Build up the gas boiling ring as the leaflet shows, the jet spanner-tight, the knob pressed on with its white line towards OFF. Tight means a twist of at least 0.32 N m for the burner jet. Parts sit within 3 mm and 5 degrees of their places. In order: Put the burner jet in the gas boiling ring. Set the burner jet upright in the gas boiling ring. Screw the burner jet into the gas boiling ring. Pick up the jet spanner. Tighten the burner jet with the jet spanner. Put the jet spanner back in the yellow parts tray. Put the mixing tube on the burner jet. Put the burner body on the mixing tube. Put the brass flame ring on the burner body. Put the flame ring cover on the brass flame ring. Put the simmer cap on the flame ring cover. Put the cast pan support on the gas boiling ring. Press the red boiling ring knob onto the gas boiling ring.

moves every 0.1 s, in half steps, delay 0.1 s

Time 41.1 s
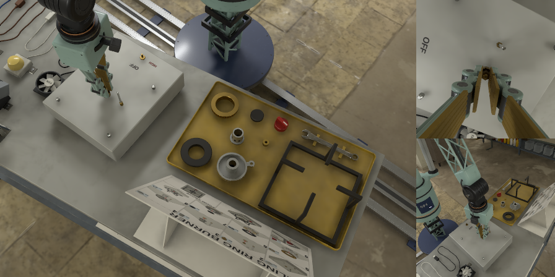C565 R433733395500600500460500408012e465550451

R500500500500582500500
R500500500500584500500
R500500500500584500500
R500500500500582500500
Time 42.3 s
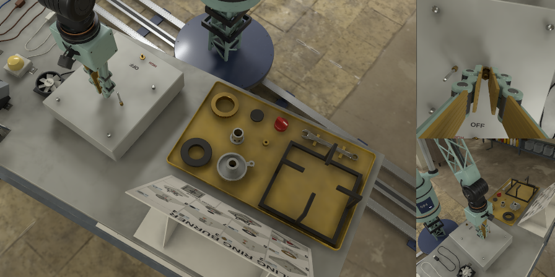C565 R433733395500600500423500564012e465550451

R498500500500582500500
R498500500500582500500
R498500500500584502500
R498500500500584500500
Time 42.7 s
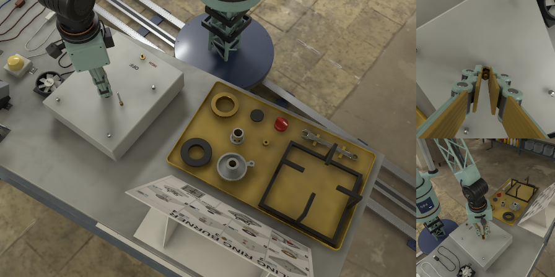C565 R433733395500600500475500597012e465550451

R498500500500582500500
R498500500500582500500
R498500500502584502500
R498500500500584500500
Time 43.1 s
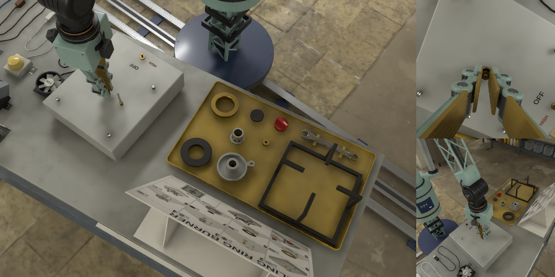C565 R433733395500600500536500593012e465550451

R498500500500582500500
R498500500498584500500
R498500500500584502500
R498500502500582500500
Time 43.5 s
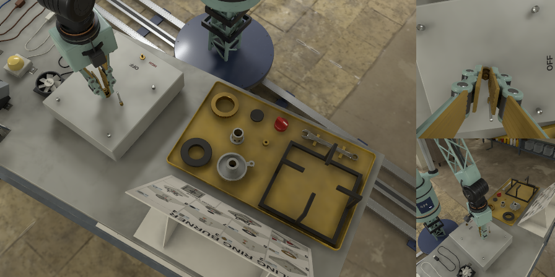C565 R433733395500600500584500555012e465550451

R500500500500584500500
R500500500500584500500
R500500500500582500500
R500500500500558500500
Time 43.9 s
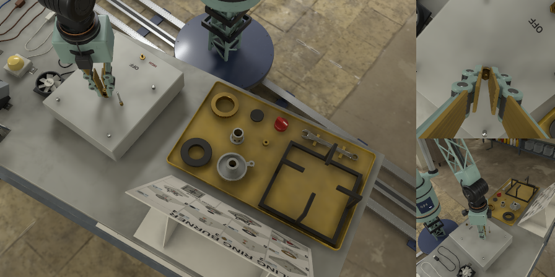C565 R433733395500600500600500496012e465550451

R500500500500526500500
hold
hold
R500500500500500500510
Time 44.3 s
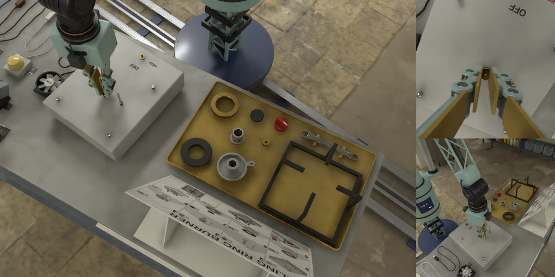C565 R433733395500600500595500470012e465550451

R500500500500500500509
hold
hold
R500500500500490500500
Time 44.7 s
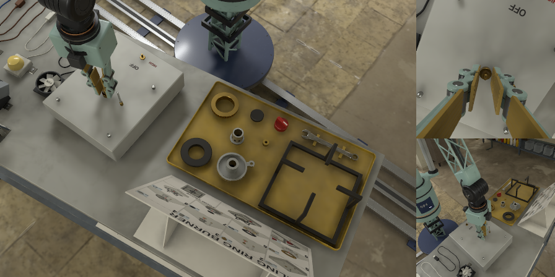C565 R433733395500600500595500470021e465550451

R500500500500458500500
R500498500500430500500
R500498500500418500500
R500500500500416500500
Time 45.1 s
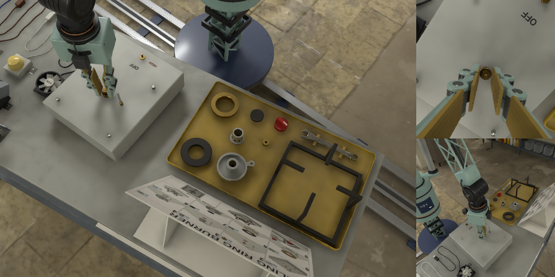C565 R433733395500600500600500497021e465550451

R500500500500416500500
R500500500500416500500
R500500500500416500500
R500500500500418500500
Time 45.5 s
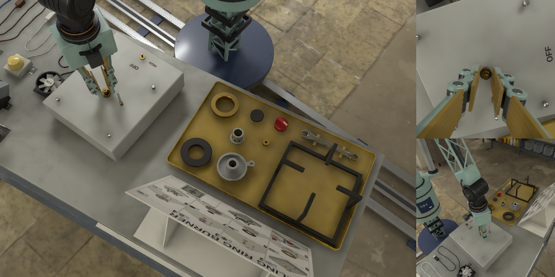C565 R433733395500600500583500556021e465550451

R500500500500418500500
R500500500500418500500
R500502500500416500500
R500500500500416500500
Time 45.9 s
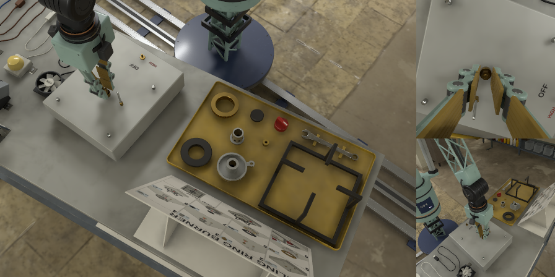C565 R433733395500600500535500594021e465550451

R500498500500416500500
R500500500500418500500
R500500500500418500500
R500500500500416500500
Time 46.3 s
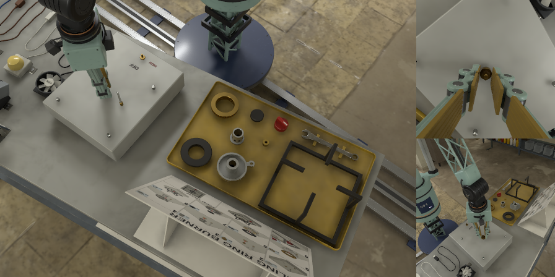C565 R433733395500600500474500597021e465550451

R500500500500416500500
R500500500500418500500
R500500500500418500500
R500500502500416500500
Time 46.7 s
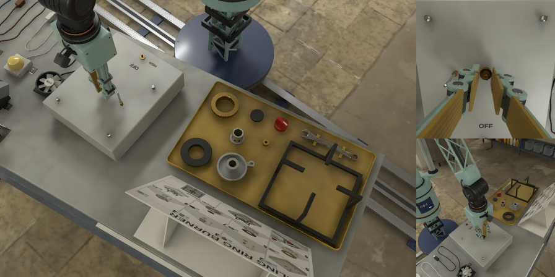C565 R433733395500600500423500564021e465550451

R498500500500416500500
R498500500500418500500
R500500500500418500500
R500500500500416500500
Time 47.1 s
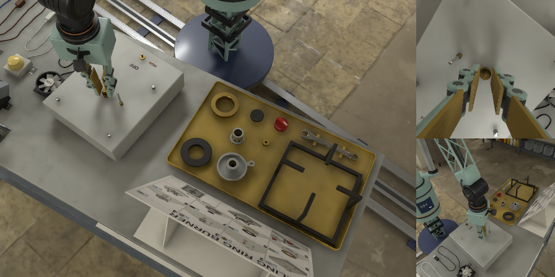C565 R432733395500600500400500507021e465550451

R500500500500416500500
R500500500500418500500
R500500500500418500500
R500500500500416500500
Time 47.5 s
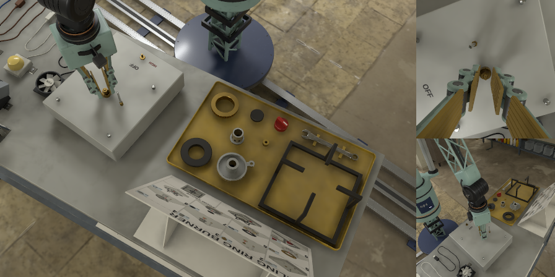C565 R432733395500600500415500448021e465550451

R500500500500416500500
R500500500500416500500
R500500500500418500500
R500500500500418500500
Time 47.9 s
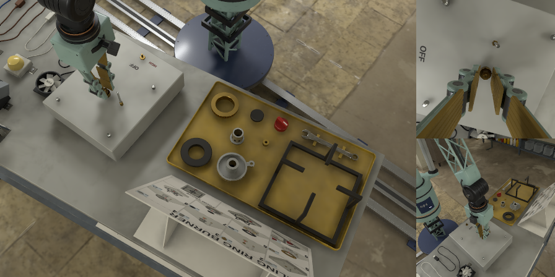C565 R433733395500600500462500408021e465550451

R500500500500418500500
R500500500500432500500
R500500500500464500500
hold
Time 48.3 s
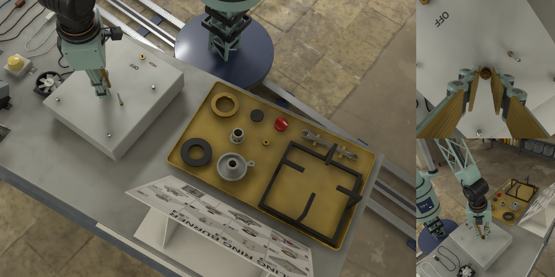C565 R433733395500600500518500402021e465550451

hold
R500500500500502500488
hold
hold
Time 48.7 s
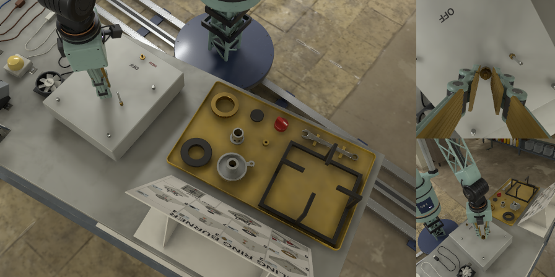C565 R433733395500600500522500402021e465550451

hold
hold
hold
R500500500500514500496
R500500500500548500500
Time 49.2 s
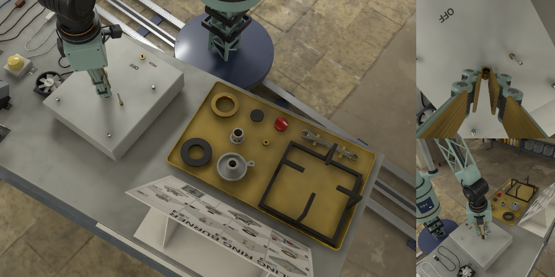C565 R433733395500600500521500402012e465550451

R500500500500574500500
R500500500500582500500
R500500500500582500500
R500500500500584500500
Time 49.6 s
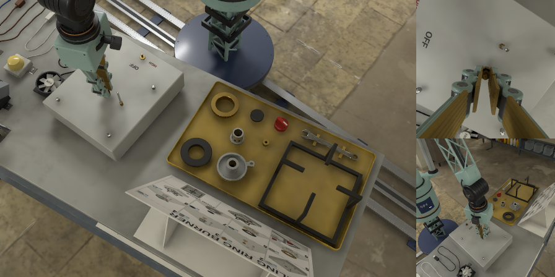C565 R433733395500600500469500405012e465550451

R500500500500584500500
R500500500500582500500
R500500500500582500500
R500500500500584500500
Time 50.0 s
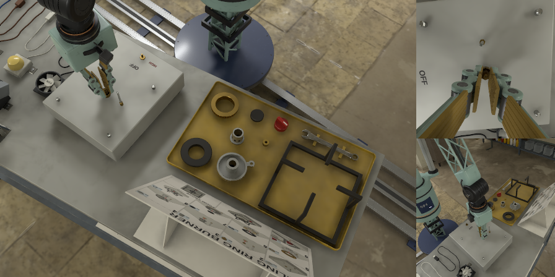C565 R433733395500600500419500441012e465550451

R500500500500584500500
R500500500500584500500
R500500500500582500500
R500500500500582500500
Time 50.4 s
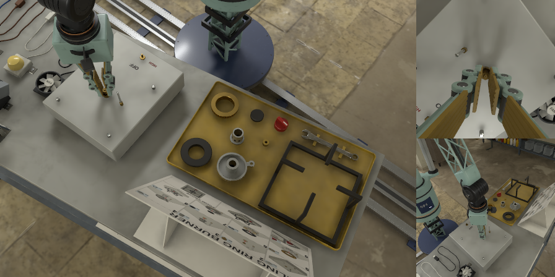C565 R433733396500600500400500499012e465550451

R500500500500584500500
R500500500500584500500
R498500500500582500500
R498500500500582500500
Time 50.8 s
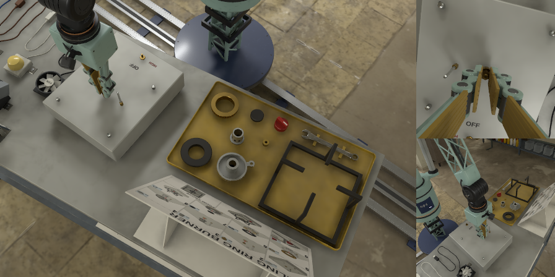C565 R433733396500600500418500557012e465550451

R498500500500584500500
R498500500500584500500
R498500500502584500500
R498500500502582500500
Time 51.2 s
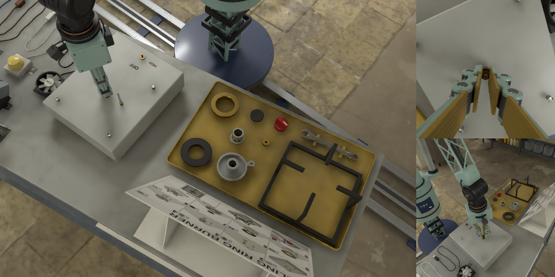C565 R433733395501600500467500594012e465550451

R498500500500582502500
R498500500500584502500
R498500500500584500500
R498500500500584500500
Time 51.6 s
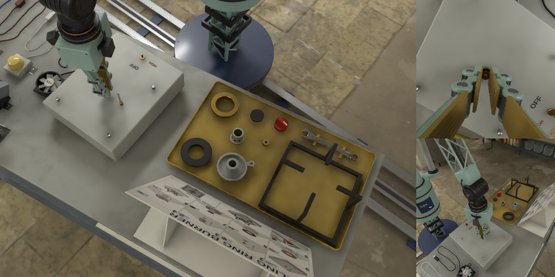C565 R433733395500600500528500596012e465550451

R498500500500582502500
R498500500500582502500
R498500500500582500500
R498500500498584500500
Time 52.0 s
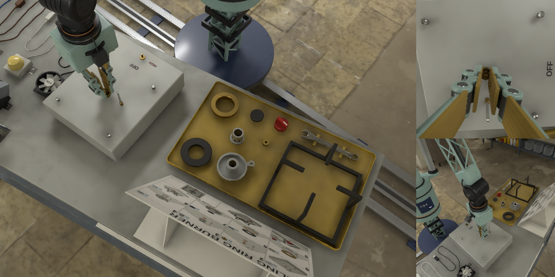C565 R433733395500600500578500563012e465550451

R500500500500584500500
R500502500500584500500
R500502500500584500500
R500502500500584500500
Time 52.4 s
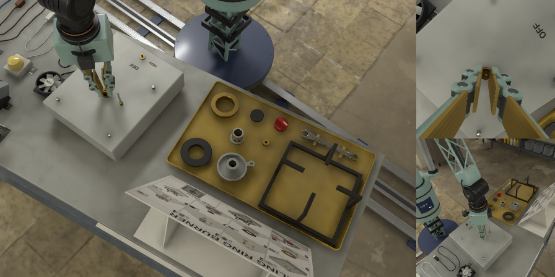C565 R433733395500600500600500505012e465550451

R500502500500562500500
R500500500500528500500
hold
R500500500500500500500
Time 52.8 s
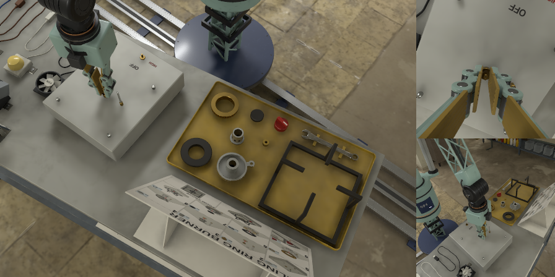C565 R433733395500600500595500470012e465550451

R500500500500500500510
R500500500500500500509
hold
hold
hold
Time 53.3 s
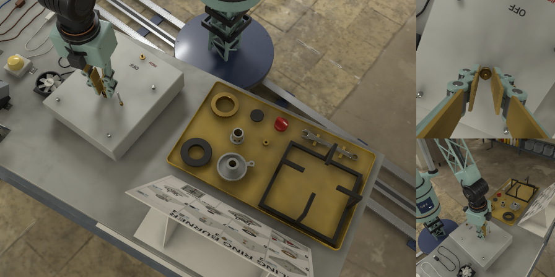C565 R433734395500600500595500470021e465550451

R500500500500478500500
R500500500500446500500
R500500500500424500500
R500500500500416500500
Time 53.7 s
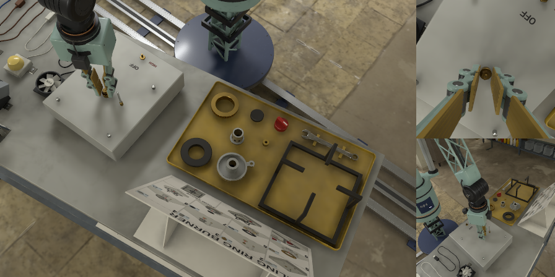C565 R433734395500600500600500495021e465550451

R500500500500416500500
R500500500500416500500
R500500500500416500500
R500500500500418500500
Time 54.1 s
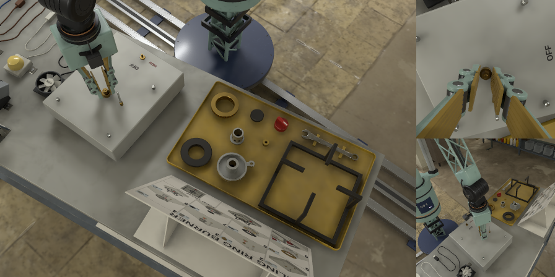C565 R433734395500600500584500555021e465550451

R500500500500418500500
R500500500500416500500
R500500500500416500500
R500500500500418500500
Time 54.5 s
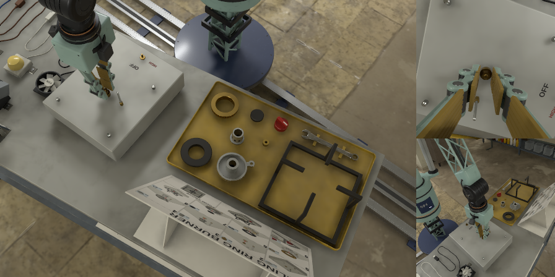C565 R433734395500600500536500593021e465550451

R500500502500418500500
R500500502500416500500
R500500500500416500500
R500500500500418500500
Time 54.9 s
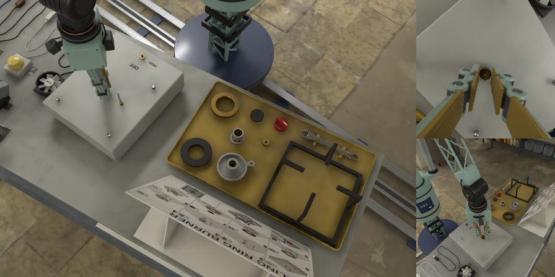C565 R433733395500600500475500597021e465550451

R500500500500418500500
R500500500500416500500
R500500500500416500500
R500500500500418500500
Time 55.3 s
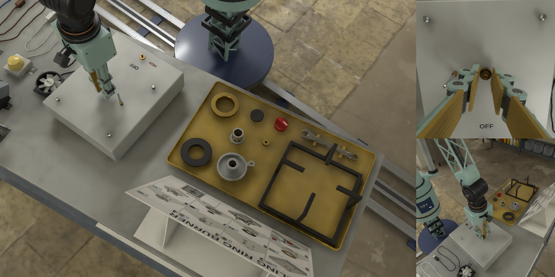C565 R433733395500600500424500565021e465550451

R500500500500418500500
R500500500500418500500
R500500500500416500500
R500500500500416500500
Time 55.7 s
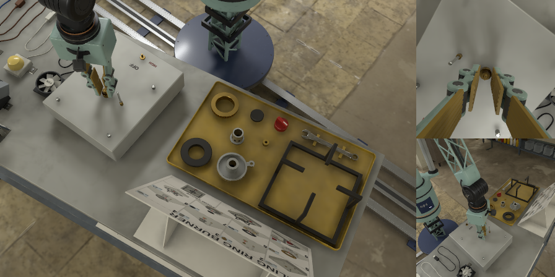C565 R433733395500600500400500509021e465550451

R500500500500418500500
R500500500500418500500
R500500500500416500500
R500500500500416500500
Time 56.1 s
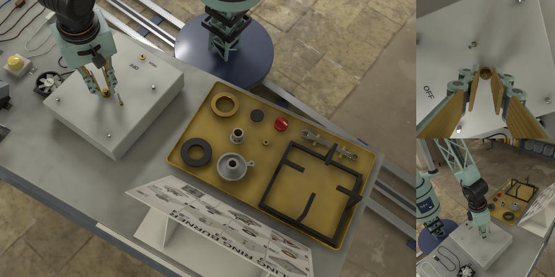C565 R433733395500600500414500449021e465550451

R500500500500418500500
R498500500500418500500
R498500500500416500500
R500500500500416500500
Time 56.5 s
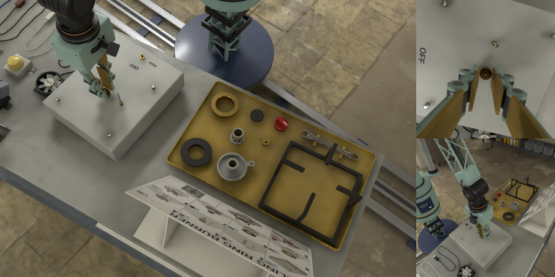C565 R432734395500600500459500409021e465550451

R502500500500418500500
R500500500500420500500
R500500500500444500500
hold
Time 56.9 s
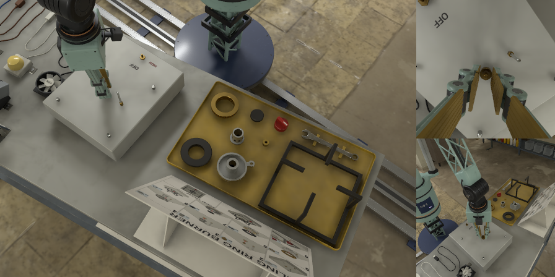C565 R433734395500600501517500402021e465550451

hold
R500500500498500500488
hold
hold
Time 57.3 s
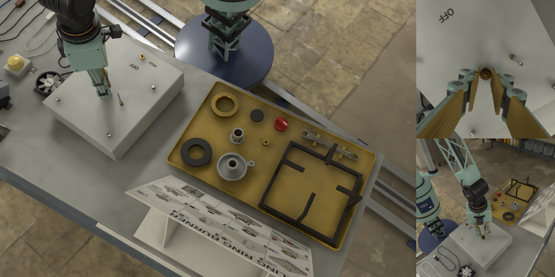C565 R433734395500600500522500402019e465550451

hold
R500500500500504500500
R500500500502528500500
R500500500502560500496
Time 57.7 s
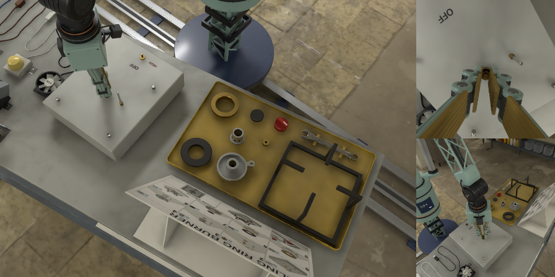C565 R433734395500600500519500402012e465550451

R500500500500578500500
R500500500498580500500
R500500500500582500500
R500500500502582500500
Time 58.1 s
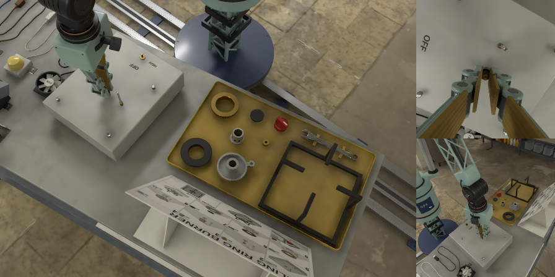C565 R433734395500600499464500407012e465550451

R500500500500582500500
R500500500498580500500
R500500500500582500500
R500500500502582500500
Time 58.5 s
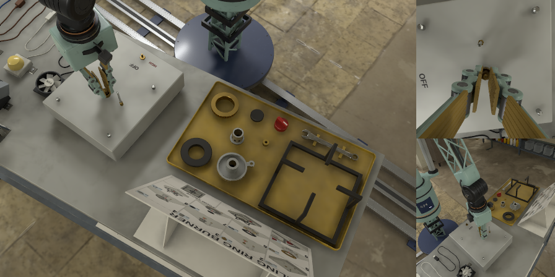C565 R433734395500600499417500444012e465550451

R500500500502580500500
R500500500498580500500
R500500500498582500500
R500500500500582500500
